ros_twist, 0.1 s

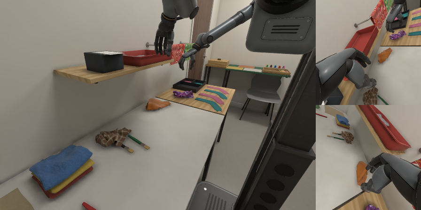R 472 -315 1119, -1 -1 -100, 77 64 -1, 45, tips 17 16 124, 26 77 125, 6 78 124, -15 78 121. L 457 47 1251, 0 0 -100, -76 65 0, 51, tips 17 -13 124, 27 -80 125, 6 -81 125, -16 -80 121. Base. Camera 113 689 1317, 46 -77 -43, -85 -52 2

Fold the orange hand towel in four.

right_twist: {linear: {x: 0.003, y: -0.002, z: -0.024}, angular: {x: 0.00, y: 0.00, z: 0.00}}
right_gripper: {position: 0.045}
right_thumb: {thumb_x: 0.000, thumb_y: 0.000, thumb_z: 0.000}
right_index: {index_x: 0.000, index_y: 0.000, index_z: 0.000}
right_middle: {middle_x: 0.000, middle_y: 0.000, middle_z: 0.000}
right_ring: {ring_x: 0.000, ring_y: 0.000, ring_z: 0.000}
left_twist: {linear: {x: 0.001, y: -0.002, z: -0.024}, angular: {x: 0.00, y: 0.00, z: 0.00}}
left_gripper: {position: 0.051}
left_thumb: {thumb_x: 0.000, thumb_y: 0.000, thumb_z: 0.000}
left_index: {index_x: 0.000, index_y: 0.000, index_z: 0.000}
left_middle: {middle_x: 0.000, middle_y: 0.000, middle_z: 0.000}
left_ring: {ring_x: 0.000, ring_y: 0.000, ring_z: 0.000}
cmd_vel: {linear: {x: 0.000, y: 0.000}, angular: {z: 0.00}}
